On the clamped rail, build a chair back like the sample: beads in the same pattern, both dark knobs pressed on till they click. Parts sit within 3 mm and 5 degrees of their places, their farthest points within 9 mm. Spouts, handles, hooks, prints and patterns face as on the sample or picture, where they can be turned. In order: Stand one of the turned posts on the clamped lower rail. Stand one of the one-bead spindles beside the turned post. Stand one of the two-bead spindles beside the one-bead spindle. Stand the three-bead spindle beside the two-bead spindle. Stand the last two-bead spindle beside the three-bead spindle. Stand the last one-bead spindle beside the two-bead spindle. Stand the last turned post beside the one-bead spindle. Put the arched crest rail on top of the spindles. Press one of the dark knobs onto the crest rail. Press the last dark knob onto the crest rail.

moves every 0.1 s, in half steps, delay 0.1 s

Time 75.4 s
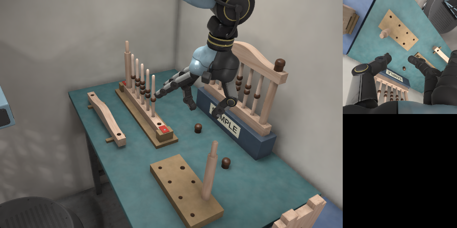C535 R529604403493600502409492541043t500465676i530625657m500532678r470625657e427498386

R530530439500504500500
R517534466498504499500
R505524489
hold
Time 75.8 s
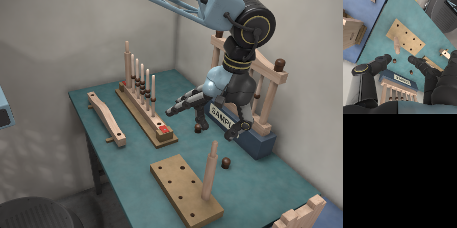C535 R536610389492600503412492546043t500465676i530625657m500532678r470625657e432505381

R500500500
hold
hold
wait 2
R497512501501500498500t500502500m500498500
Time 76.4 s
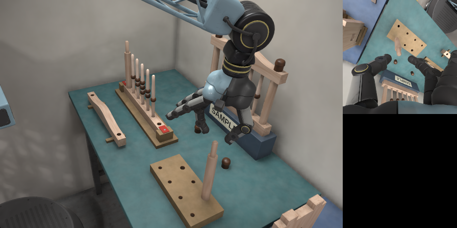C535 R536611389493600502412493546043t500465676i530625657m500532678r470625657e432505381

R497526501t500504500m500496500
R498536499t500504500m500496500
R500540500t500504500m500496500
R498540499t500504500m500496500
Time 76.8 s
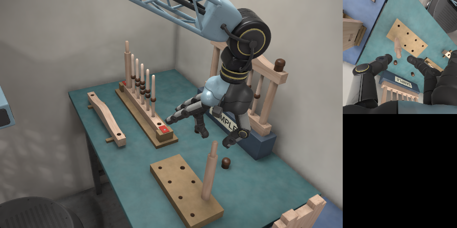C535 R536616389493600503412493546037t500468676i530625657m500529678r470625657e433506380

R498536499t500504500m500496500
R498532499t500504500m500496500
R500526500t500504500m500496500
R500514500t500504500m500496500
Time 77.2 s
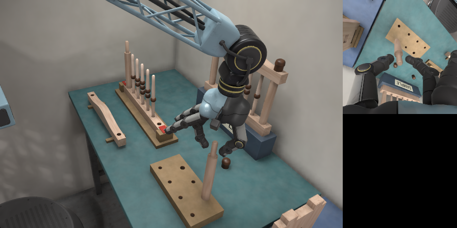C535 R536625389493600503412493546027t500473675i530625657m500524678r470625657e435510379

Rt500504500m500496500
Rt500504500m500496500
Rt500504500m500496500
Rt500504500m500496500
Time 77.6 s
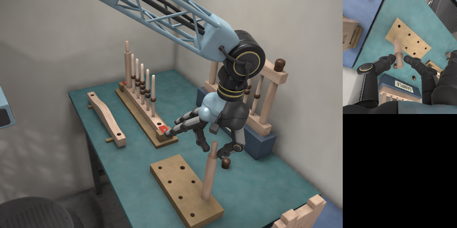C535 R536626389493600502412493546019t500477675i530625657m500520678r470625657e435510379

Rt500504500m500496500
Rt500504500m500496500
Rt500505498i500499501m500490496r500499501
Rt500518492i500494505m500471485r500494505
Rt500530483i500493506m500455470r500493506
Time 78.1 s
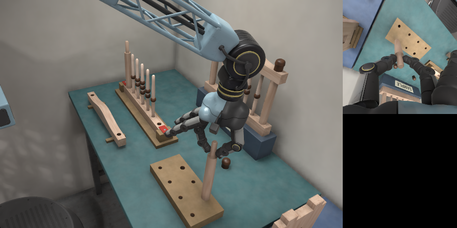C535 R536626389493600503412493546011t500481676i530624657m500515678r470624657e435510379

R500496500t500533481i500492506m500452467r500492506
R500482500t500533481i500492506m500452467r500492506
R498464503t500532482i500492506r500492506
R491446518i500492505r500492505
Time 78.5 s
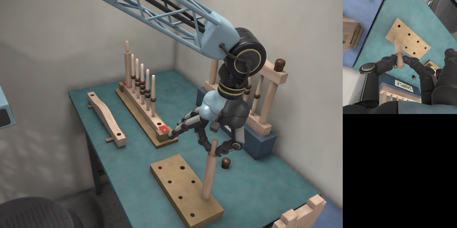C535 R536624389493600503412493546008t500483674i530614665m500515677r470614665e435509379

R483440537i500492505r500492505e475468513
R472452558500492500500i500492505m500451467r500492505
R466468571500484500500i500492505r500492505
R464480574500476500500i500492505r500492504
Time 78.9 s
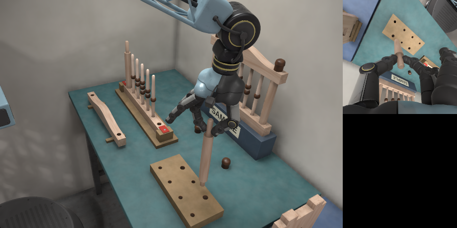C535 R531613398494600502410494543008t500483674i530605671m500515677r470605671e430503382

R464484574502468501500i500494503r500492504
R463486576502464501500
R461484582502462501500
R457484592501464503500i500497501r500498501
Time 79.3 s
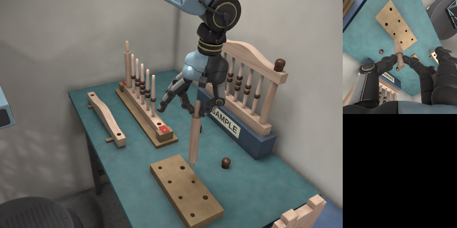C535 R523609417493600501402493516008t500483674i530597675m500515677r470596676e425495388

R455486595499466502500
R455488595500466500500
R455490592502464501500
R459490585502464501500
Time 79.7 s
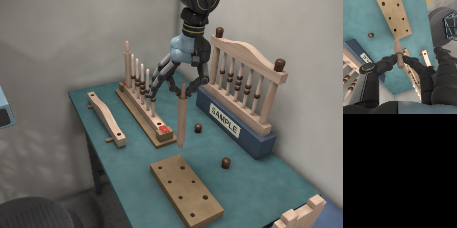C535 R514607435493600499400493493008t500483674i530595676m500515677r470595676e422492394

R462492580502464501500
R466492571502464501500
R469494563502464501500e503502507
R473496561500468500500e512512493
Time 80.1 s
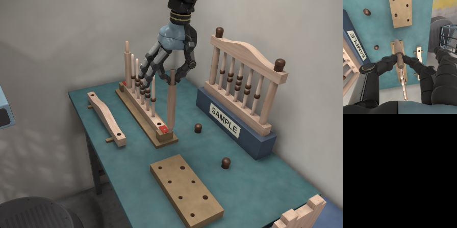C535 R506605453493600497407493463008t500483674i530595676m500515677r470595676e421489399

R471498563500474500500e514512493
R467500569502486501500
R466504571
R472510558
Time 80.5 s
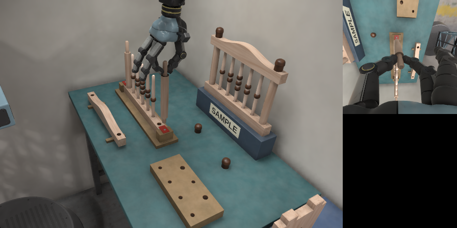C535 R500606466494600496412493452008t500483674i530595676m500515677r470595676e423491399

R482514536
R491508513
R498502503
hold
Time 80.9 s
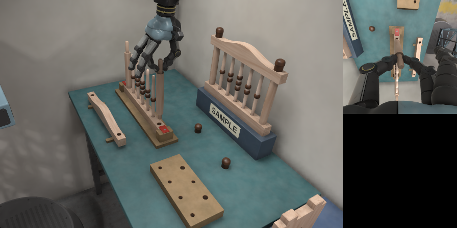C535 R496608472494600496412493452008t500483674i530595676m500515677r470595676e424491403

hold
hold
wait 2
R502514501497500501500
R502530504
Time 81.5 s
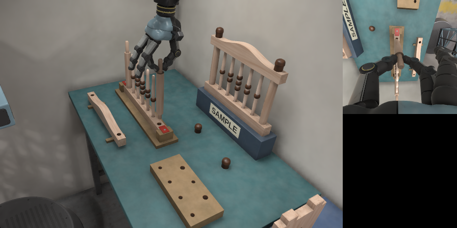C535 R496608472493600497412493452008t500483674i530595676m500515677r470595676e424491403

R502534504
R500528500
R498524499
R500522500
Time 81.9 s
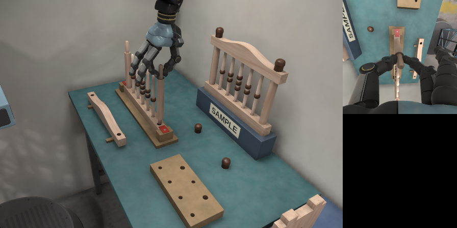C535 R497615473493600495412492453008t500483674i530595676m500515677r470595676e428494404

R500522500
R500528500
R500532500
R499534497
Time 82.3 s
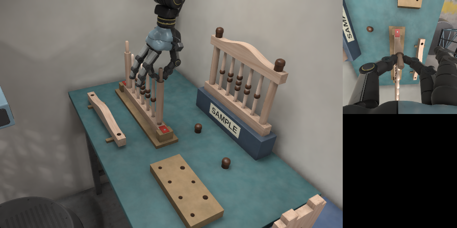C535 R497618473493600495412492452008t500483674i530595676m500515677r470595676e430495404

R499532497
R498530499
R500522500
R498520499
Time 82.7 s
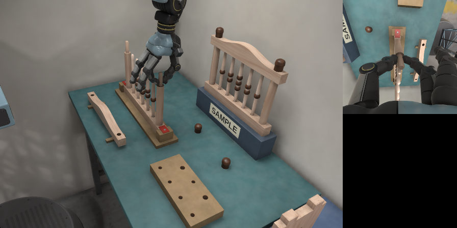C535 R497622473493600495412492453008t500484673i530595676m500515677r470595676e432496405

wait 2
Rt500525488m500457475
Rt500512496i500499500m500463481r500499500
Rt500486509i500498501m500500504r500498501
Rt500450510i500497501m500542508r500497501
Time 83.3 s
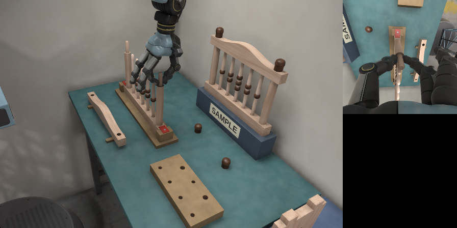C535 R497623473493600495412492453010t500480676i530594676m500513676r470594676e432497405

Rt500435503i500497502m500563506r500497502
Rt500441495m500564497r500497501
Rt500465493
Rt500482494i500499500m500520494
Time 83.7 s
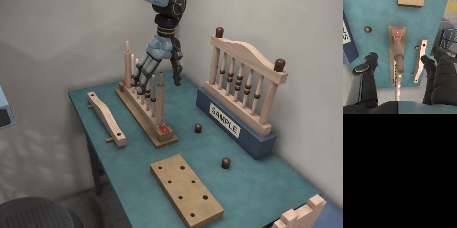C535 R497624473493600495412492453134t500420681i530591678m500577682r470591678e432497405

Rt500491496m500509497
R501496498t500497498i500498500m500501499r500498500
R500480500t500502499i500495500m500495500r500494500
R500460500t500507499i500492500m500491500r500492500
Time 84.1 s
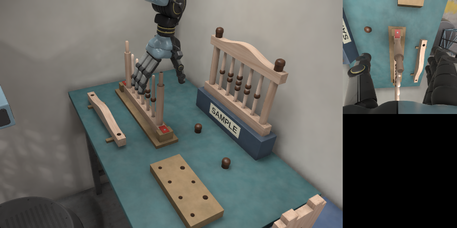C535 R497623473493600495412492453152t500410677i530589678m500588678r470588678e432497405

R497432501t500509499i500491500m500490500r500491500
R492412502t500510499i500490499m500490499r500490500
R465412510499500502500t500509500i500490500m500490500r500490500
R436428521t500507500i500490500m500490500r500490500
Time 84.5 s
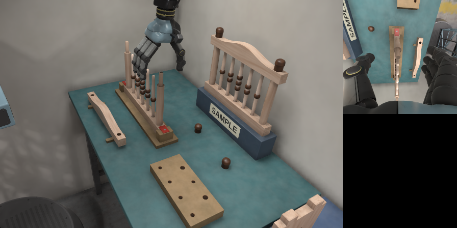C535 R494606474493600496412492453127t500422676i530574678m500573678r470574678e422489405

R412460529500498500500t500506500i500490500m500490500r500489500
R398492532t500507500i500489500m500489500r500489500e441462510
R394518531t500508500i500489500m500489500r500489500
R397532531501498503500t500508500i500489500m500489500r500489500
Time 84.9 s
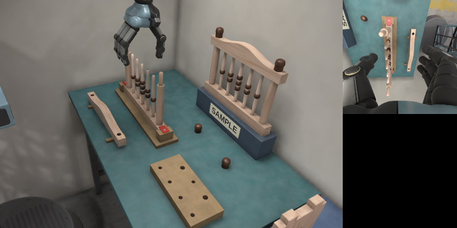C535 R476601479494600495413493452109t500429677i530563678m500561678r470562678e412481407

R398542532t500509500i500489500m500489500r500489500
R404552531502498501500t500509500i500489500m500489500r500489500
R413566527t500510499i500489500m500490500r500489500
R423578524500498500500t500510499i500495500m500495500r500495500
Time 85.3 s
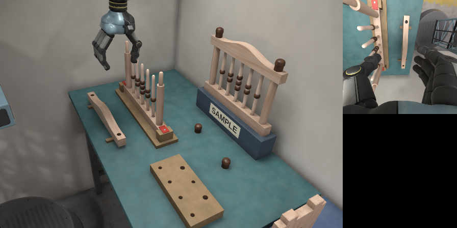C535 R453614487494600496413493451084t500439676i530548678m500546678r470547678e405477412

R436590518t500510500i500495500m500496500r500495500
R447596516502498501500t500510500i500496500
R459602512t500505500i500499500m500499500r500499500
R470606509t500509499i500494499m500494499r500494499
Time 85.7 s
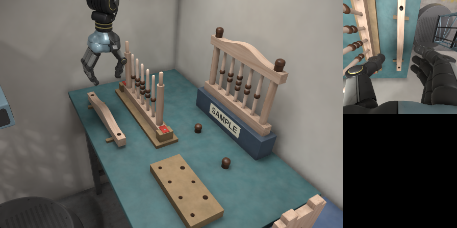C535 R441634490494600496414492450070t500450676i530544678m500543678r470543678e415482420

R481604507t500501500i500499500m500499500r500499500
R488594504t500503500
R493570500501498498500t500502500m500502500
R497546501
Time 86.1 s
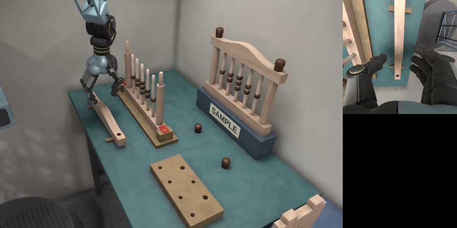C535 R438653492493600496414492449065t500453676i530542678m500541678r470542678e426490427

R500522500
R501508498
hold
hold
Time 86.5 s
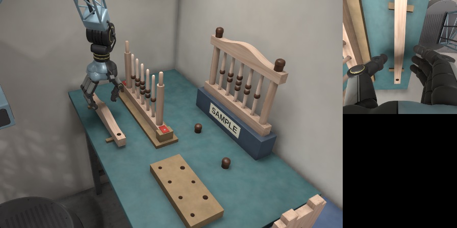C535 R438658491494600496414493449064t500455676i530542678m500542678r470542678e429493431

hold
hold
hold
R500516500t500503500i500496500m500497500r500496500
R500534500t500505500i500495500m500495500r500495500
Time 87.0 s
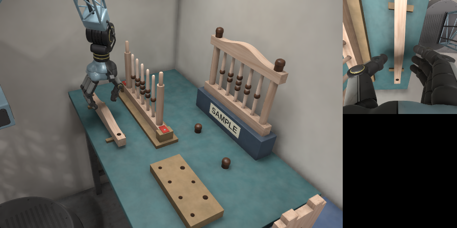C535 R438658491494600496414493449064t500455676i530542678m500542678r470542678e429493431

R501552498i500495500r500495500
R501560498t500505500i500495500m500495500r500495500
R500554500t500505500i500494500m500495500r500495500
R499540502t500505500i500494500m500495500r500495500
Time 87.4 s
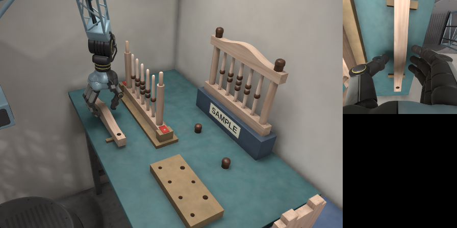C535 R438669491494600496414493449054t500460676i530536678m500537678r470536678e435499437

R498520499t500505500i500494500m500495500r500495500
Rt500505500i500494500m500495500r500495500
Rt500505500i500494500m500495500r500495500
Rt500505500i500494500m500495500r500495500
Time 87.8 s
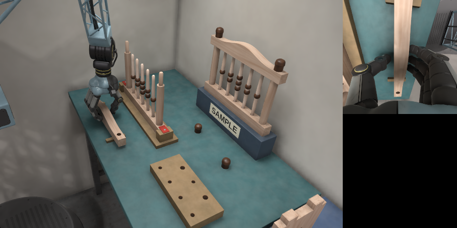C535 R438673491494600496414493449042t500465676i530529678m500531678r470530678e438502441

Rt500505500i500494500m500495500r500495500
R500500500t500505500i500494500m500495500r500495500
Rt500505500i500500499m500495500r500495500
Rt500505500m500495500r500494500
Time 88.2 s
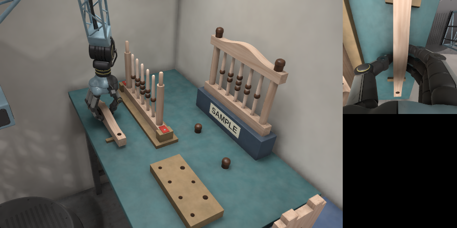C535 R438673491494600496414493449031t500471676i530523679m500525678r470524678e437502441

Rt500501500i500498500m500499500r500499500
R500500500500502500500t500513495i500491498m500494498r500492497
Rt500527489i500483495m500486495r500485494
Rt500537482i500479493m500480493r500480492
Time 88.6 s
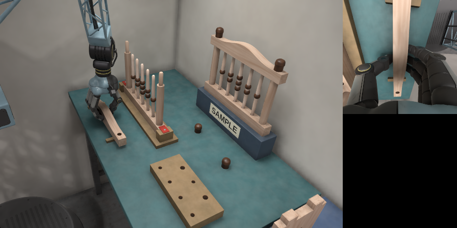C535 R438673491494600496414493449027t500472676i530522678m500523678r470523678e437502441

R500496500i500480493
R500482500m500481493r500480493
R500462500
R504434500i500480492r500480492
R511412502
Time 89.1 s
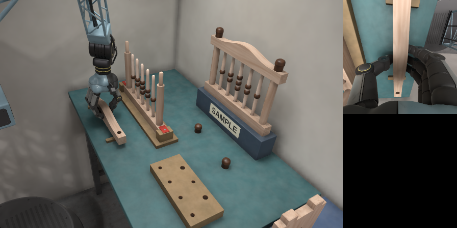C535 R438670491494600496414493449025t500473675i530522678m500522678r470522678e435500439

R522400507
R530398510
R533398512
R533398512500502500500
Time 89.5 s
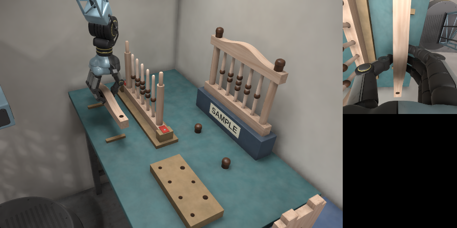C535 R442649493495600496414493449025t500473675i530522678m500522678r470522678e425490427

R536398511
R537400512500502500500
R539400513
R539402513500502500500
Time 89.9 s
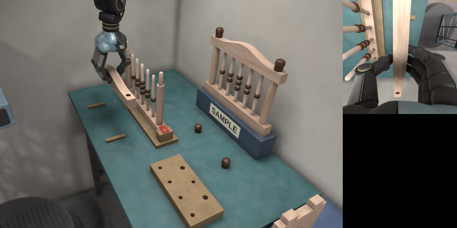C535 R450625495495600496413494451025t500473675i530522678m500522678r470522678e413481419

R542402516500504500500
R546406518
R551418521
R551432521
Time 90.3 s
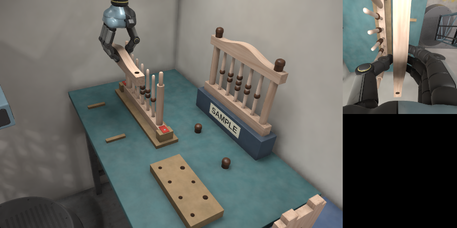C535 R458606498495600497412494452025t500473675i530522678m500522678r470522678e408479417

R544456521
R534478517
R520492510
hold
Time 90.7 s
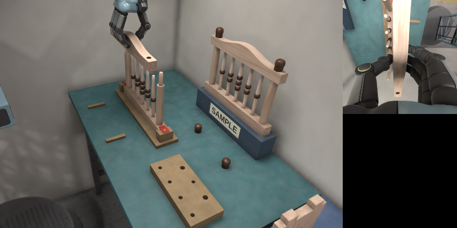C535 R468596503494600496413493452025t500473675i530522678m500522678r470522678e412480418

hold
hold
hold
hold
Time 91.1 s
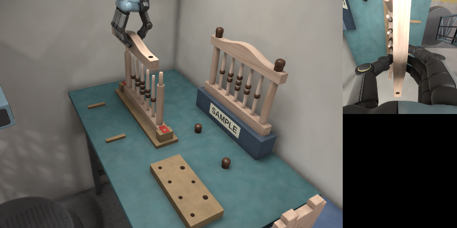C535 R469596503495600496412494452025t500473675i530522678m500522678r470522678e412481419

hold
R516500508
R533502519
R541512522
R536522518
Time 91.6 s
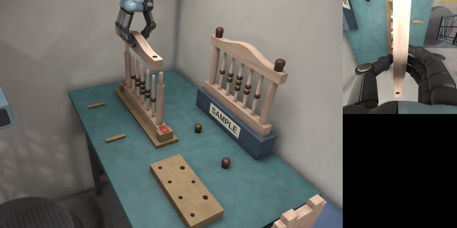C535 R473597506495600496412493452025t500473675i530522678m500522678r470522678e416483420

R520524510500500500500e536524504
R507522504e522516500
R500520500e510508499
R497520501e508506503
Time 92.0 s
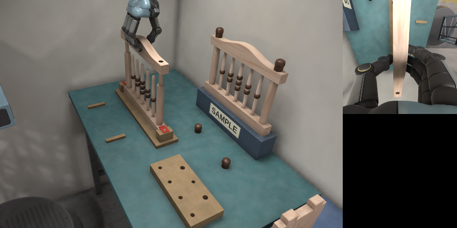C535 R477602507494600496412493452025t500473675i530522678m500522678r470522678e423488421

R499520502e508506503
R500522500e508506503
R498528499e511508502
R498532499e515510503
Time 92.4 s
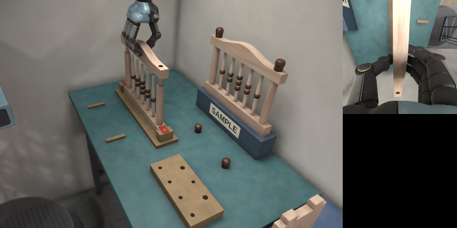C535 R477607508494600496413493452025t500473675i530522678m500522678r470522678e425489422

R500530500e512510503
R500524500e509508504
R500520500e508508503
R500520500e508508503
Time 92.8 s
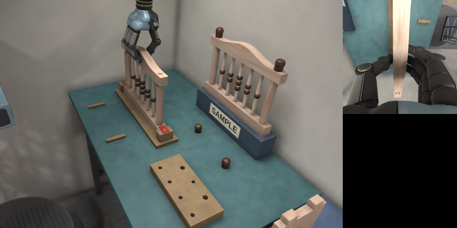C535 R477614508494600496412493452025t500473675i530522678m500522678r470522678e428492422

R500522500e509508504
R497526501e511508505
R497520501e508506505
Re504504505
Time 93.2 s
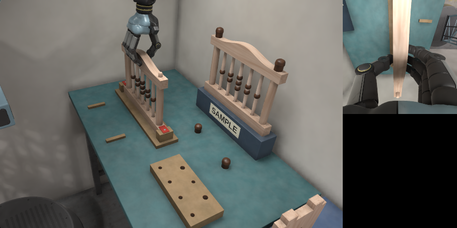C535 R477617508494600496412493452025t500474675i530522678m500522678r470522678e430493423

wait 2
R500512500t500529487i500485495m500482493r500486495
Rt500523493i500498501m500493499r500498501
Rt500494507i500531507m500520507r500531507
Rt500457508i500577495m500543507r500578495
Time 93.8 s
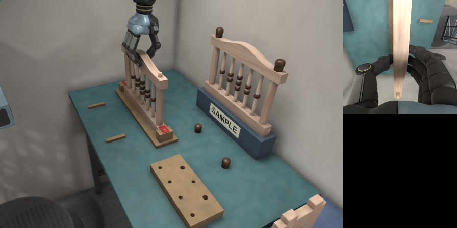C535 R477617508495600496412493452026t500475675i530525680m500525679r470526679e430493423

Rt500435502i500585483m500557500r500589480
Rt500447497m500544495r500558480
Rt500468493i500526486m500528493
Rt500484494i500515489r500515489
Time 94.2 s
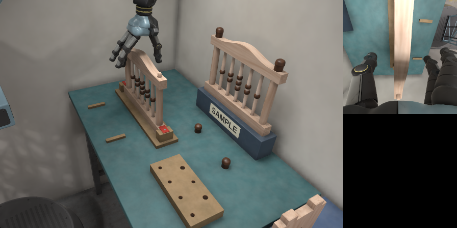C535 R477619508494600496412493452145t500416680i530613666m500585681r470614666e430494423

Rt500491496i500511491
R500496500t500496498i500509493m500500499
R500480500t500502499m500495499
R500460500t500507499m500492499
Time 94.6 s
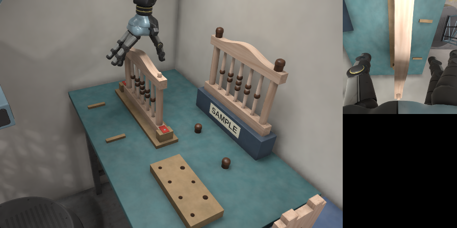C535 R477617508494600496412493452152t500410677i530625656m500587679r470623659e429493423

R502434497t500509499m500491499
R509418489t500510500m500491500
R532422469t500509500m500490500
R556440446t500508500m500490500
